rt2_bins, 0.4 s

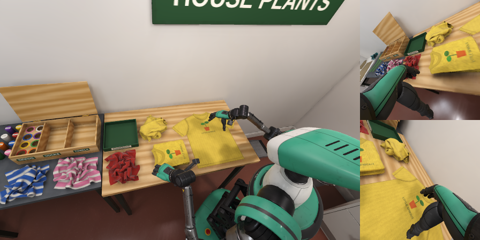R 458 -231 140, 0 0 -100, 100 0 0, 96, tips 15 -12 123, 21 106 124, 4 106 125, -13 107 122, -28 104 102. L 454 247 139, 0 0 -100, -100 0 0, 96, tips 15 12 123, 21 -106 124, 4 -106 125, -13 -107 122, -28 -104 102. Base. Camera 258 495 971, 37 -53 -76, -75 -66 10

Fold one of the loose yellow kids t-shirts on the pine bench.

0 128 128 128 128 128 128 0 128 128 128 128 128 128 128 128 128 128 128 128 128 128 128 128 128 128 128 128 128 0 128 128 128 128 128 128 128 128 128 128 128 128 128 128 128 128 126 133
